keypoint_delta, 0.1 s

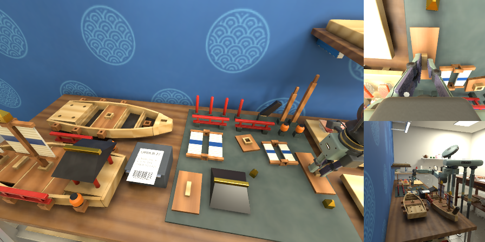R 422 459 318, 1 99 17, -100 0 9, 13. Base. Head 29 40. Camera 498, 0 65 76, 100 0 0

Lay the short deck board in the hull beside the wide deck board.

R500493500487500501513500499 B500500500 E500500
